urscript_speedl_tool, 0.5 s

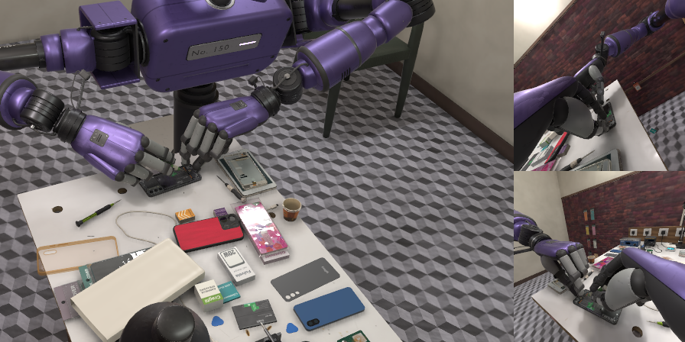R -164 1061 1292, 61 71 35, 68 -25 -69, 0, tips 26 73 216, 41 92 218, 11 95 218, -18 76 98, -39 73 89. L -84 1088 1338, -40 87 -27, 73 49 48, 0, tips 27 -66 220, 37 -101 220, 11 -78 116, -17 -73 103, -38 -71 93. Camera 1126, 5 64 77, 100 -8 0

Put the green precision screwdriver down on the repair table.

speedl(in_tool([-0.038, -0.014, 0.011, -0.09, 0.30, 0.01]), a=5) # right
rq_move(255) # right
set_thumb([0.000, 0.000, 0.000]) # right
set_index([0.000, 0.000, 0.000]) # right
set_middle([0.000, 0.000, 0.000]) # right
set_ring([0.000, 0.000, 0.000]) # right
set_little([0.000, 0.000, 0.000]) # right
speedl(in_tool([0.000, 0.000, 0.000, 0.00, 0.00, 0.00]), a=5) # left
rq_move(255) # left
set_thumb([0.000, 0.000, 0.000]) # left
set_index([0.000, 0.000, 0.000]) # left
set_middle([0.000, 0.000, 0.000]) # left
set_ring([0.000, 0.000, 0.000]) # left
set_little([0.000, 0.000, 0.000]) # left
